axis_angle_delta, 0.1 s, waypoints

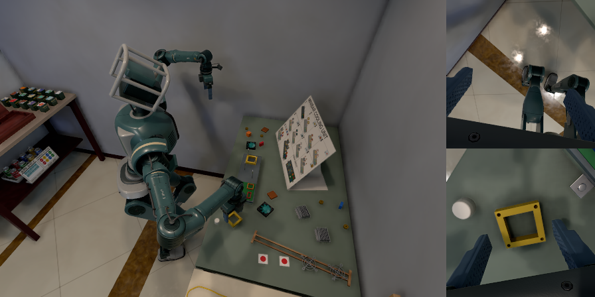R 328 -389 47, -1 -1 -100, 91 41 -1, 73. L 385 288 280, 0 0 -100, 0 -100 0, 110. Base. Camera 149 -933 1011, 18 70 -69, 96 -27 -2

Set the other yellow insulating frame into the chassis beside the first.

right position: 0.2 -0.2 -2.3
left position: 0.1 0.1 0.0
base: 0.0 0.0 0.1
